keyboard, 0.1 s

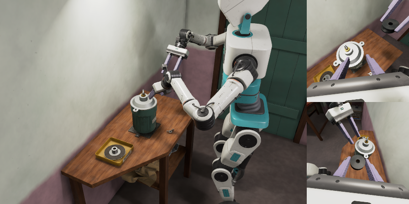R 78 936 1611, -41 70 -59, -82 0 57, 58. L 5 983 1451, -32 78 54, 87 2 49, 66. Base. Camera 1252, -1 58 82, 100 1 0

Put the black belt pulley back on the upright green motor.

R> a17 r1 s15 q1 x10 L> d15 f7 s1 k3 l1
